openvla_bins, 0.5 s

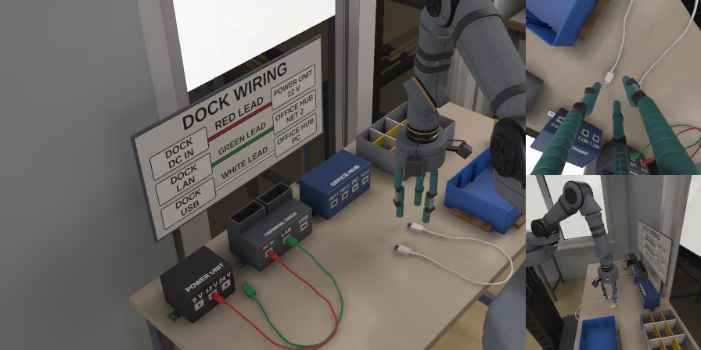R 332 74 1450, 7 79 62, 61 46 -65, 50. Base. Camera 1039, -7 -79 -61

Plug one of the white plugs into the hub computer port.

145 149 145 128 128 128 67 128 128 128
